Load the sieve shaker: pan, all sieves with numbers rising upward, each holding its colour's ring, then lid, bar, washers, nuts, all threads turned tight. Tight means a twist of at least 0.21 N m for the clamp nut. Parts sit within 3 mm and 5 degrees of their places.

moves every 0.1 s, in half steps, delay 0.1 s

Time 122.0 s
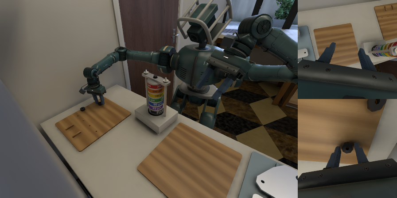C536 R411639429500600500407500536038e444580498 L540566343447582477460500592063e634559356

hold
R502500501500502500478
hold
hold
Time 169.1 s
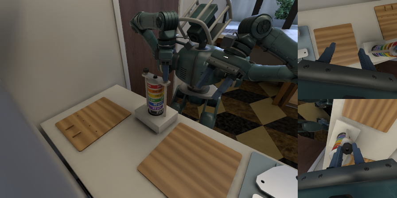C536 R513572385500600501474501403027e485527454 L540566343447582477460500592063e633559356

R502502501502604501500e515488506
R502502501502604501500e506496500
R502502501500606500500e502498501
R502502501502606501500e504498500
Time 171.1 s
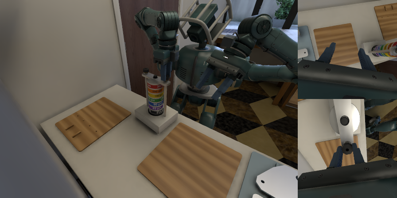C536 R513573385499600500564500576027e490523456 L540566343447582477460500592063e634559356

R502502501500498500510
R502502501500498500509
hold
hold
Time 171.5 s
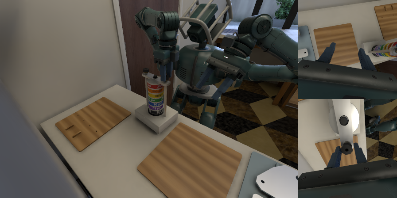C536 R513573385499600501564500577036e490523456 L540566343447582477460500592063e634559356

R498500499500492500500
R500500500500456500500
R500500500500418500500
R500500500500400500500
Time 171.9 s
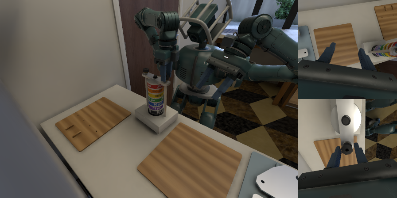C536 R513573385499600500553500585036e489523456 L540566343447582477460500592063e634559356

R498502499502396501500
R498502499502396501500
R500500500501396498500e477522487
R500500500501394498500
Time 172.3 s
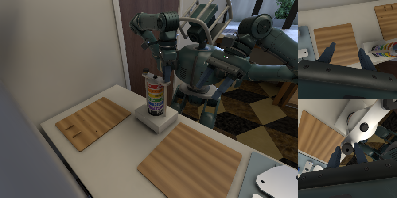C536 R513573385499600501480499598036e482529452 L540566343447582477460500592063e634559356

R500500500500396500500
R500500500500396500500
R500500500500396500500
R500500500500396500500e485520488
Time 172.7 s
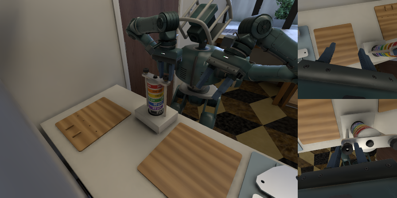C536 R513573385499600501416499555036e478534449 L540566343447582477460500592063e633559356

R500500500500396500500
R500502500501394498500
R500502500501396498500
R500500500500396500500e497506497
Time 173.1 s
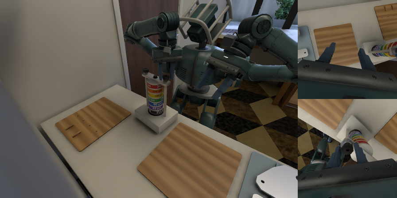C536 R513573385499600501402500479036e474539446 L540566343447582477460500592063e633559356

R500500500500396500500
R500500500500396500500e502498501
R498502499501394498500e501496503
R502498501500394500500e503494503
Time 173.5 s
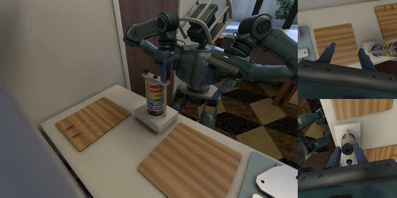C536 R513573385499600501445500416036e474541445 L540566343447582477460500592063e634559356

R502500501500394500500e499502497
R500500500500396500500e500500500
R498500499501396498500e498502499
R500500500501396498500e500500500
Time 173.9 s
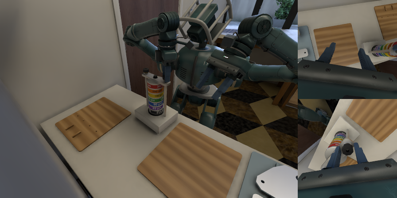C536 R513573385499600501521501402036e474540445 L540566343447582477460500592063e634559356

R500500500500402500500e500500500
R500500500500438500500
hold
hold
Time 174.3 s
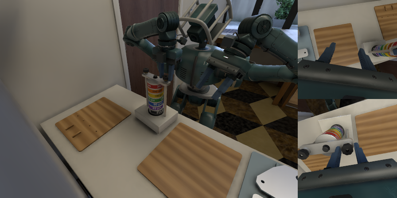C536 R513573385500600501576501435036e474541445 L540566343447582477460500592063e634559356

R500500500500500500480
hold
hold
hold
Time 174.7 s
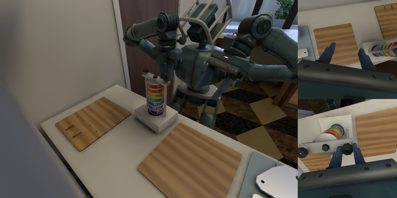C536 R513573385500600501577501436027e473541445 L540566343447582477460500592063e634559356

R500500500500508500500
R500500500500546500500e507486509
R500500500499588502500
R500500500499606502500
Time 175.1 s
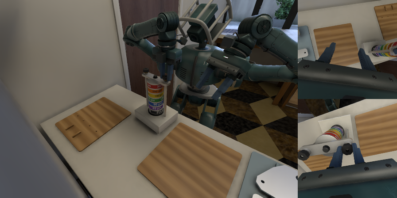C536 R513573385500600501567501426027e474540445 L540566343447582477460500592063e634559356

R500500500500610500500e517472517
R500500500500610500500
R500500500499610502500
R500500500502610501500e524472516
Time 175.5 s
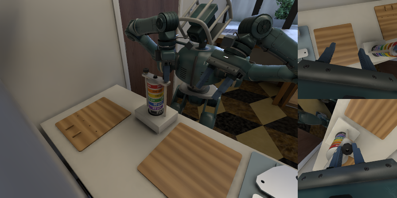C536 R513573385500600500492500400027e477534449 L540565343447582477460500592063e634559356

R500500500502612501500
R502500501499612502500
R502500501500610500500e529474515
R502500501502610501500
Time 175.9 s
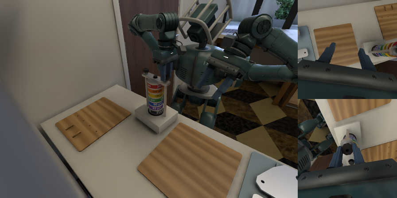C536 R513573385500600500421500439027e482529453 L540566343447582477460500592063e634559356

R502500501502610501500
R502500501500610500500e519488507
R502500501500612500500e506496502
R502500501502610501500e501500498
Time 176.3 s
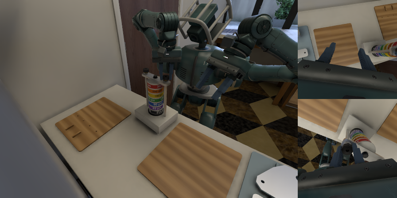C536 R513573385500600500402499517027e487524455 L540566343447582477460500592063e633559356

R502500501502610501500e503500499
R502500501500610500500e502500501
R502500501500610500500e500500500
R502500501502610501500e499500497
